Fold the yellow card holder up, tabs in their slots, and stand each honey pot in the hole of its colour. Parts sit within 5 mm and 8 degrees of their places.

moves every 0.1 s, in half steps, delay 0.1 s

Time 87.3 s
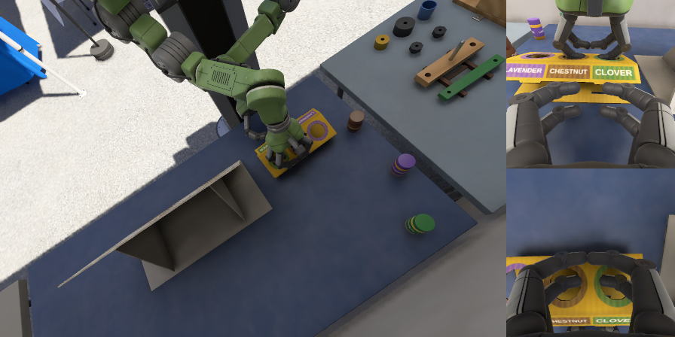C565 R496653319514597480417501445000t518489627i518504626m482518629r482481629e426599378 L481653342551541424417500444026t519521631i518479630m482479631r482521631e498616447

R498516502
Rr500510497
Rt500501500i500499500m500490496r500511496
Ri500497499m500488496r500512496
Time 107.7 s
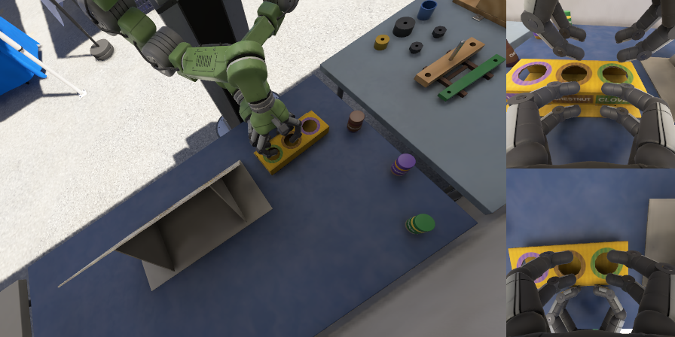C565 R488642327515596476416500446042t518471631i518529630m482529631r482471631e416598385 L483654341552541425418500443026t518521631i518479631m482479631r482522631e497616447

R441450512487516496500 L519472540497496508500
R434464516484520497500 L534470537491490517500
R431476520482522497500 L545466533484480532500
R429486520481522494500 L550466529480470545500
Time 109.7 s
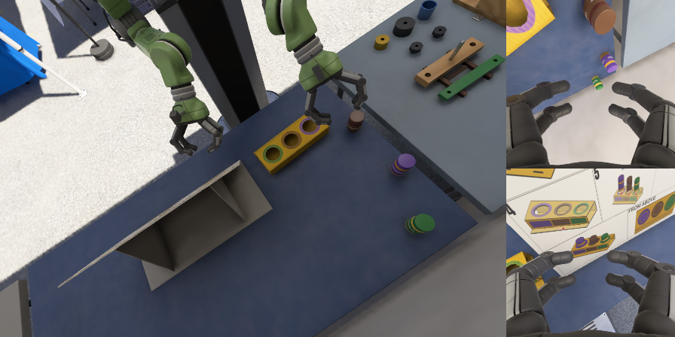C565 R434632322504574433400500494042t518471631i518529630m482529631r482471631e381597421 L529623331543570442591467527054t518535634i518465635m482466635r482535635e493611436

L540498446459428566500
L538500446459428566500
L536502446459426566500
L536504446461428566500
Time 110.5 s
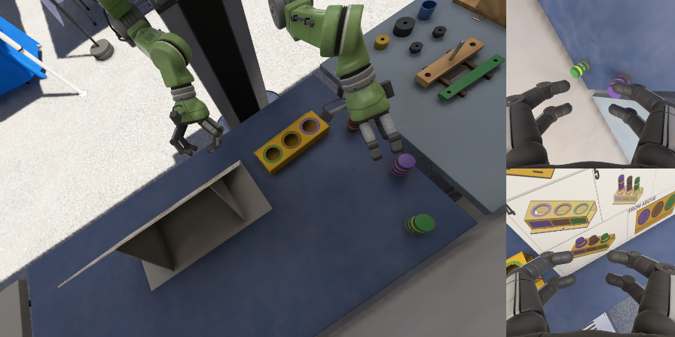C565 R434632322504574433400500494042t518471631i518529630m482529631r482471631e381597421 L546624306534574441496563577054t518535634i518465635m482466635r482535635e502604412

L536506448463434560500
Re506552489 L536508448465436557500
L532512447468438555500
L529518452468442553500
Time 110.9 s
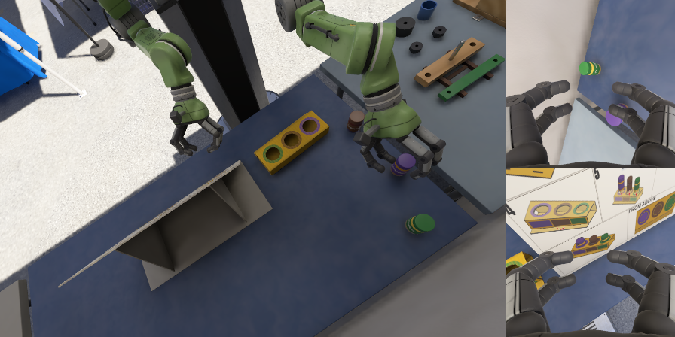C565 R434632322504574433400500494042t518471631i518529630m482529631r482471631e381597421 L554625294531572438435564542054t518535634i518465635m482466635r482535635e508600402

L524524456468444551500
L519530461469448549500
L517532464471452546500
L514534470472454544500
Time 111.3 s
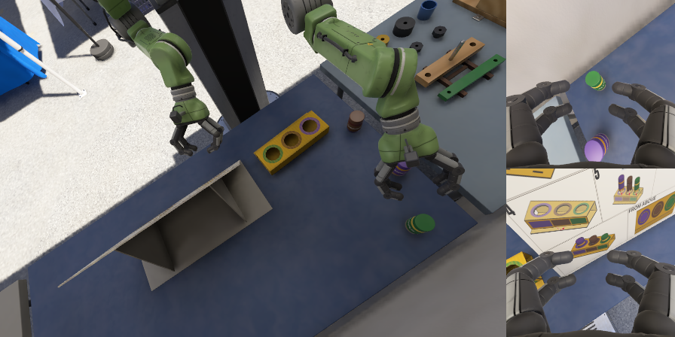C565 R434632322504574433400500495042t518471631i518529630m482529631r482471631e381597421 L559629284530570435408540500054t518535634i518465635m482466635r482535635e512596395

L511534474472456540500
L510532479478464533500
L504522487489482518500
L501512494
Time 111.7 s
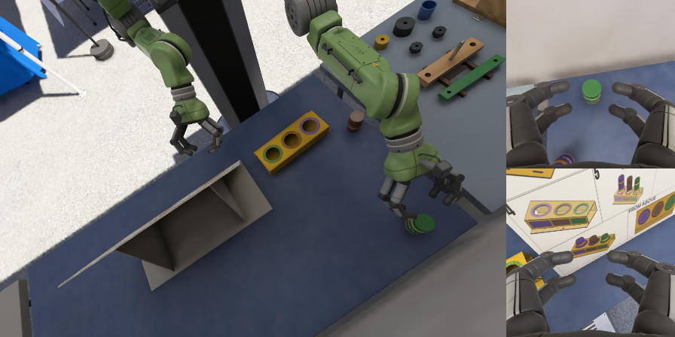C565 R434632322504574433400500494042t518471631i518529630m482529631r482471631e381597421 L563638277531566432408502461054t518535634i518465635m482466635r482535635e514595391

L500504498
hold
hold
L504512489
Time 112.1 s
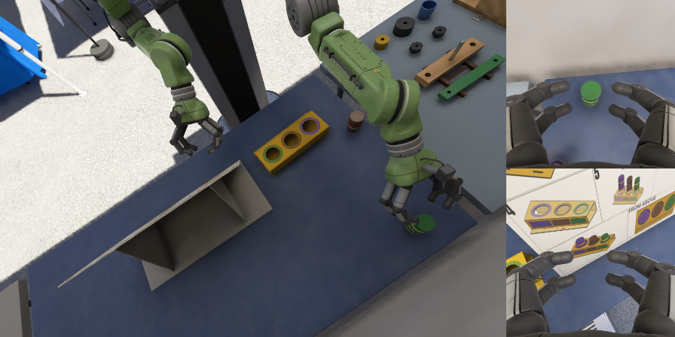C565 R434632322504574433400500495042t518471631i518529630m482529631r482471631e381597421 L564639276531566431409500459054t518535634i518465635m482466635r482535635e514595390

L511524472t500497498i500503496m500502496r500498496
L515528464i500503499m500502499r500498499
L514526468t500494498i500507499m500507499r500493499
L511522476t500496498i500504498m500504498r500496498
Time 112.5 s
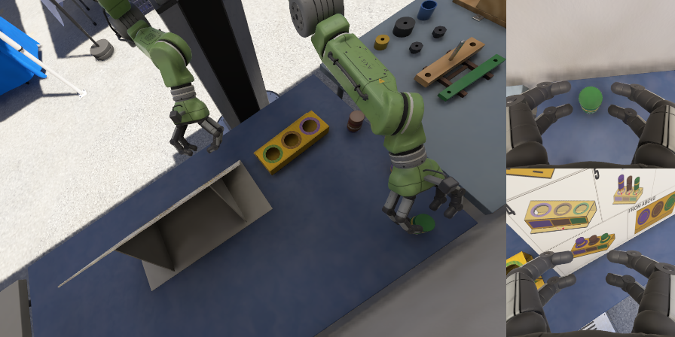C565 R434632322504574433400500495042t518471631i518529630m482529631r482471631e381597421 L566644270531566431409500459049t518533633i518467632m482467632r482533632e517590384

L507514485498500498500t500492499i500508498m500508498r500491498
L503506494t500492499i500508498m500508498r500492498
L500500500t500492499i500506499m500506499r500494499
Lt500496499i500505499m500500499r500500499
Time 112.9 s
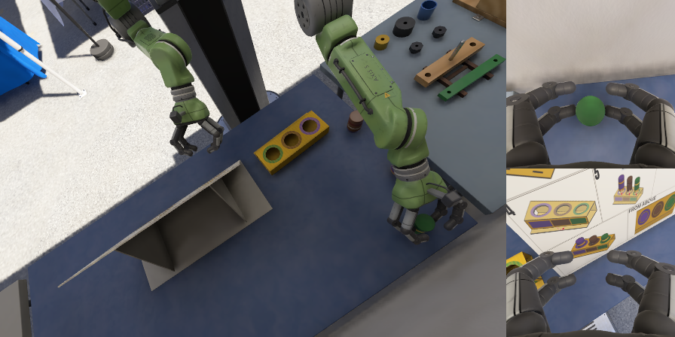C565 R434633322504574433400500495042t518471631i518529630m482529631r482471631e381597421 L568648266531565431409500459034t518525631i518475631m482474631r482526631e519585378

Lt500499500i500503500m500500499r500500499
hold
Lt500503500i500501500m500502499r500498499
Lt500499498i500506497m500508497r500492497
Lt500495496i500511494m500514494r500486494
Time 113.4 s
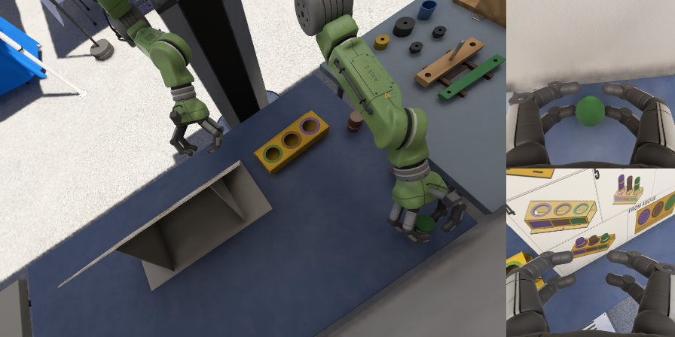C565 R434633322504574433400500495042t518471631i518529630m482529631r482471631e381597421 L568648266531565431409500459026t518522631i518480631m482473631r482526631e519585378

Lt500492496i500514493m500517493r500483493
Li500510495m500516493r500484493
L497492504i500505498
L495472505t500499500i500501500
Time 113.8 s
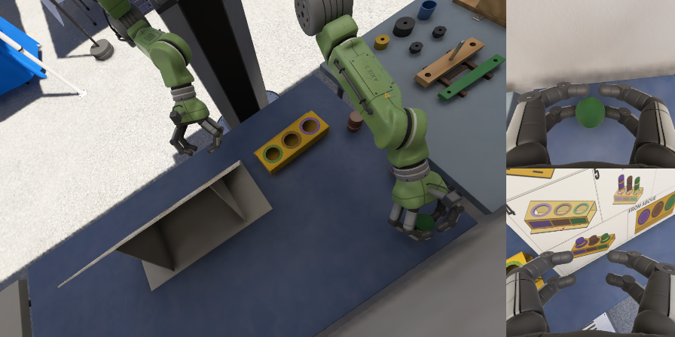C565 R434632322504574433400500495042t518471631i518529630m482529631r482471631e381597421 L568648266531565431409500459007t518515626i518492624m482475630r482524630e519585378

L486452510t500501501i500498502m500514494r500486494
L463444524500502500500t500506504i500487507m500505501r500495501
L440448540500504500500m500506501r500494501
L424460549500504500500m500507500r500493500
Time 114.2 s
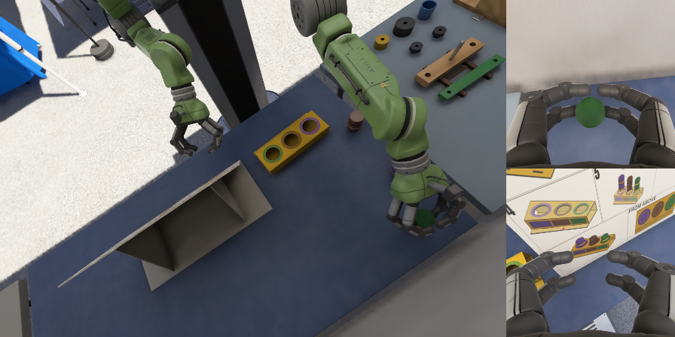C565 R434633322504574433400500495042t518471631i518529630m482529631r482471631e381597421 L564640269531565431409500460009t518516628i518491626m482475630r482525630e516589383

L415476554500504500500m500509498r500491498
L410490557500504500500m500510498
L408498558500506500500i500499500m500511497r500490497
L408500558502506500500m500511496r500489496
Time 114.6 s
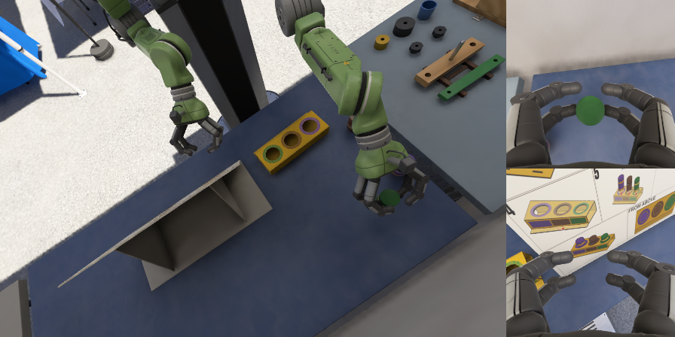C565 R434632322504574433400500495042t518471631i518529630m482529631r482471631e381597421 L546634280529565430407500462023t518520630i518481631m482475633r482525633e506599398

L408500558502506500500m500512495r500488496
L408500558m500513495r500487495
L410502557500504500500m500513494r500486494
L417502552500506502500m500514494
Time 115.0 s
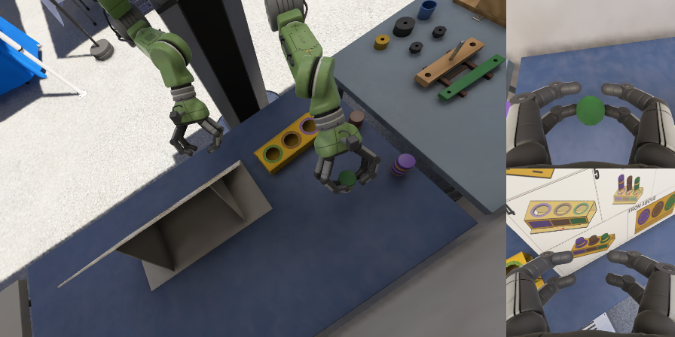C565 R434633322504574433400500495042t518471631i518529630m482529631r482471631e381597421 L528634291526566429406501466024t518520630i518480631m482475633r482525633e497605412

L424502547500506502500m500515493r500485493
L431502542500504500500m500515493r500484493
L438504539m500516492r500483492
L440502538500504500500
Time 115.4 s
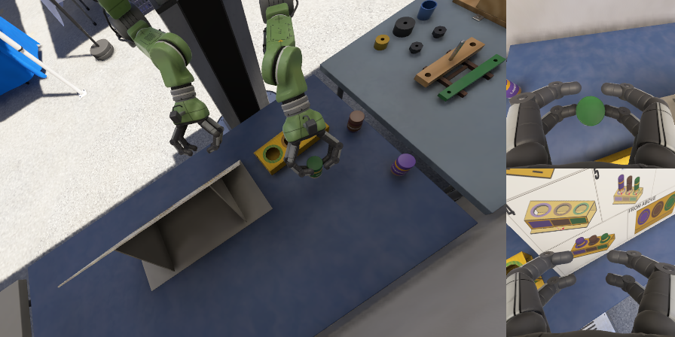C565 R434632322504574433400500495042t518471631i518529630m482529631r482471631e381597421 L509634303524565428405500469024t518520630i518480631m482476632r482525632e493607424

L440502540m500517491r500482491
L440502540502504500500r500481491
L440502538502504500500m500518491
L440500538500504502500m500519490r500480490
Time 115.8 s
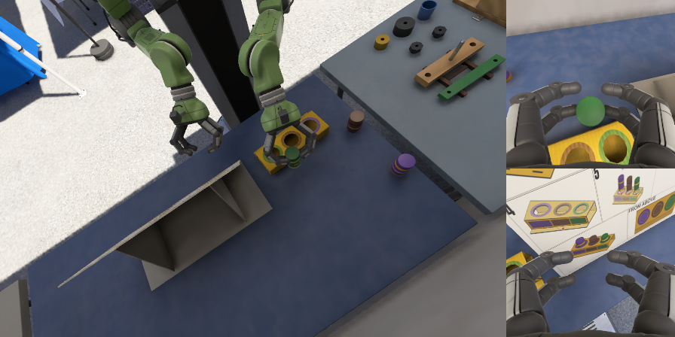C565 R434632322504574433400500495042t518471631i518529630m482529631r482471631e381597421 L496635311522565428404501471024t518520630i518480631m482476632r482524632e491608432

L444500537
L454500530500502500500m500520490r500479489
L468502521m500520490
L484500509500502500500m500521489r500478488
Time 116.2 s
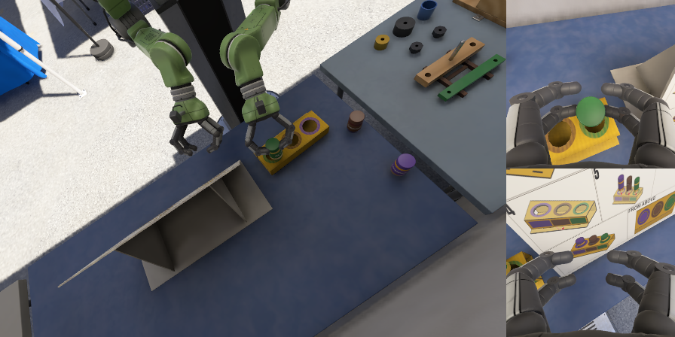C565 R434632322504574433400500495042t518471631i518529630m482529631r482471631e381597421 L484635319521565427404500473024t518520630i518480631m482476631r482524632e492608437

Lr500477488
Lm500522489
L502500502m500522488r500476488
L502502502m500523488r500476487
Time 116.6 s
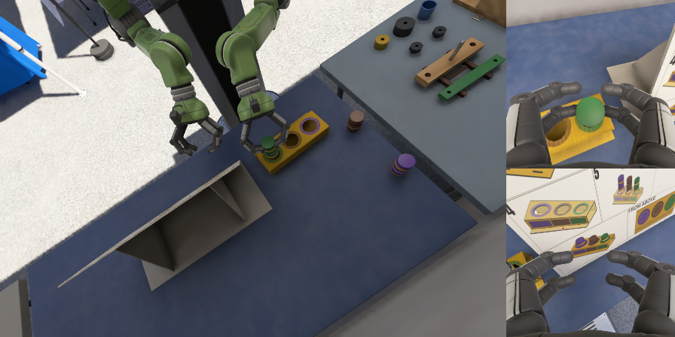C565 R434632322504574433400500495042t518471631i518529630m482529631r482471631e381597421 L482635320520565427403500474024t518520630i518480631m482476631r482524631e492608438

L502510500r500475487
L502518500m500524487
L502520500r500474486
L502522500m500525487
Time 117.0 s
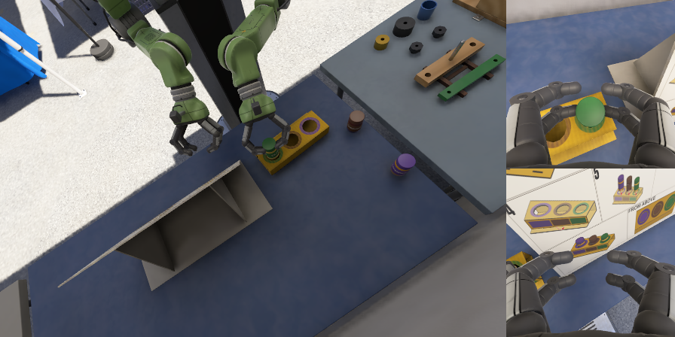C565 R434632322504574433400500495042t518471631i518529630m482529631r482471631e381597421 L482638320520565427403500474024t518520630i518480631m482476631r482524631e492608438

L502530502m500525486r500473485
L500536502m500526486
L500532500
L502522500m500527485r500472484
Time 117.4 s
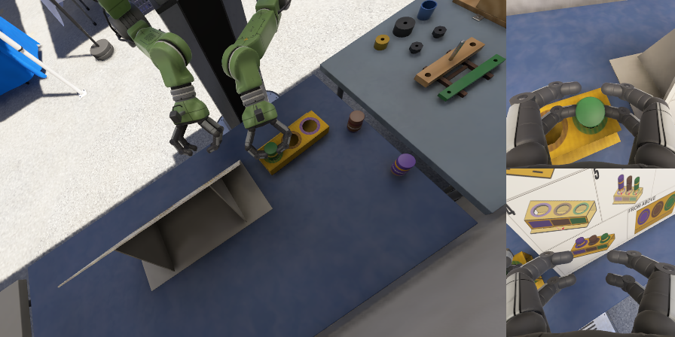C565 R434632322504574433400500495042t518471631i518529630m482529631r482471631e381597421 L482645320520565427403500474024t518520630i518480631m482476631r482524631e492610439

L500510502
Lm500528484r500471483
hold
L502502502m500529484r500471483
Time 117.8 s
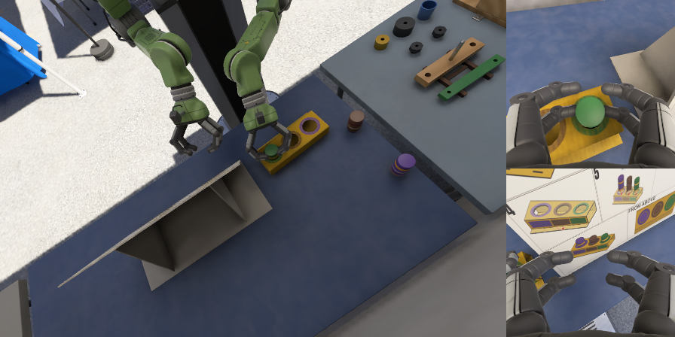C565 R434632322504574433400500495042t518471631i518529630m482529631r482471631e381597421 L482647320520565427403500474024t518520630i518480631m482476631r482524631e492610439

Lt500504500i500495500m500525485r500475484
Lt500510500i500489500m500519487r500480486
Lt500514504i500486504m500515493r500484493
Li500489504m500513495r500486495
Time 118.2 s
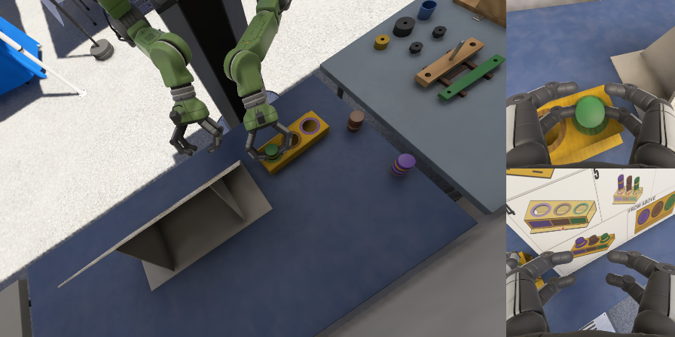C565 R434632322504574433400500495042t518471631i518529630m482529631r482471631e381597421 L482647320520565427403500474037t518527630i518474631m482476630r482524629e492610439

Lm500512497r500488497
Lm500510498r500490498
Lm500509499r500491499
Lm500507500r500493500
Lm500505500r500495500
Lm500503501r500497501
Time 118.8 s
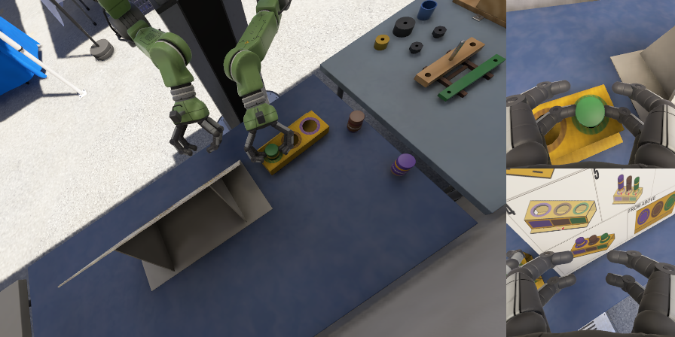C565 R434632322504574433400500495042t518471631i518529630m482529631r482471631e381597421 L482647320520565427403500474053t518535634i518466635m482475632r482525632e492610439

Lm500501501r500499501
Lm500500501r500501501
Lm500498501r500502501
Lm500497501r500504501
Lm500495501r500505501
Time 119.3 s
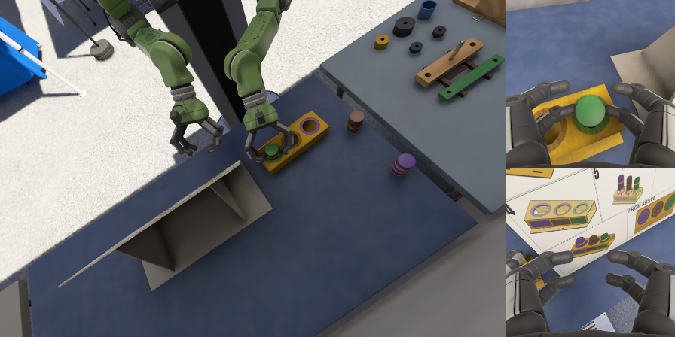C565 R434632322504574433400500495042t518471631i518529630m482529631r482471631e381597421 L482647320520565427403500474053t518535634i518466635m482473634r482527634e492610439

Lm500493501r500507501
L499494504
L497474516m500496500r500504500
L505456527502498500500
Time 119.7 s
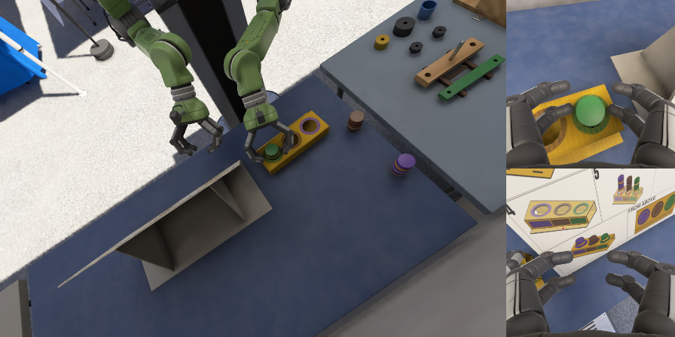C565 R434632322504574433400500495042t518471631i518529630m482529631r482471631e381597421 L482646321520565427403500474053t518535634i518466635m482467635r482533635e492610439

L532452538502492502500
L563458544504488503500m500499500
L587472544506484501500
L598486540506480501500
